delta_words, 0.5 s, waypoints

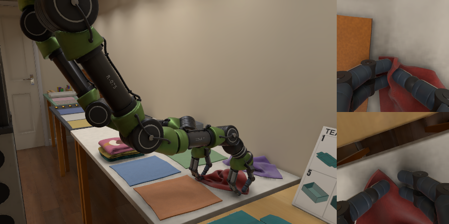R 264 521 984, 1 100 0, -96 1 -29, 10, tips 0 -12 144, 12 14 146, -12 14 147. L 127 521 1114, 0 100 0, 85 0 53, 1, tips 0 8 142, 12 -10 144, -12 -10 145. Base. Camera 538, -1 21 98, 100 3 0

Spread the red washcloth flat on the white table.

R right 6 down 3 away 1 tipaway 0 close 10t500523488i500477490m500478491 L left 4 down 2 near 3 tipaway 0 close 1t500476486i500520490m500520490 B500500500
